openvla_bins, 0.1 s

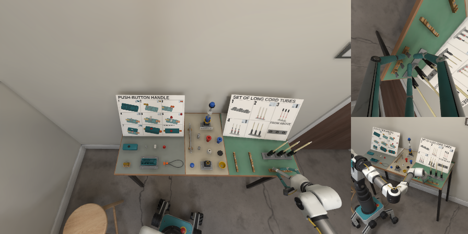R 592 312 923, 2 -3 100, 1 -100 -3, 26, tips 0 -20 200, 17 10 199, -17 10 199. Base. Camera 1013, -1 -54 -84

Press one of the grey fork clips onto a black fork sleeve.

128 129 131 128 127 127 38 128 128 128 128 128 128 128 128 128 128 128 128
